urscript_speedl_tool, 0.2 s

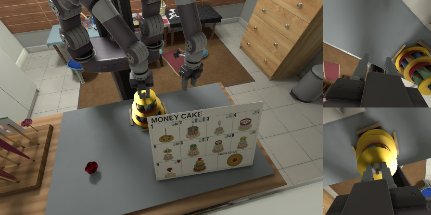R -97 548 479, 0 100 1, -100 0 -9, 24. L 115 550 537, -1 100 0, -84 -1 -55, 44. Base. Camera 725, -2 81 59, 100 3 0

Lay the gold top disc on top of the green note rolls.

speedl(in_tool([-0.009, 0.005, 0.002, 0.00, 0.00, 0.00]), a=5) # right
rq_move(201) # right
speedl(in_tool([0.000, 0.000, 0.000, 0.00, 0.00, 0.00]), a=5) # left
rq_move(136) # left
set_base([0.000, 0.000, 0.00])
